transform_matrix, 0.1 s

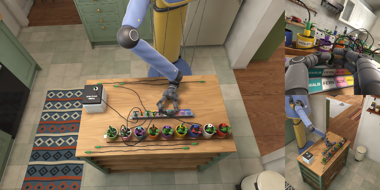R 799 -488 950, 77 -64 -1, -61 -74 27, 4, tips 0 -16 159, 15 10 162, -15 11 161. Base. Camera 1236 -768 2071, -48 15 -87, 37 93 -4
matrix: 0.183 -0.611 0.770 0.799 0.203 -0.743 -0.638 -0.488 0.962 0.272 -0.012 0.950; gripper: 0.004; thumb: 0.000 -0.016 0.159; index: 0.015 0.010 0.162; middle: -0.015 0.011 0.161
base: 0.000 0.000 0.000

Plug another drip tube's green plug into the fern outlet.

matrix: 0.195 -0.612 0.767 0.798 0.236 -0.730 -0.642 -0.489 0.952 0.306 0.002 0.938; gripper: 0.000; thumb: 0.000 -0.011 0.156; index: 0.015 0.003 0.158; middle: -0.015 0.005 0.158
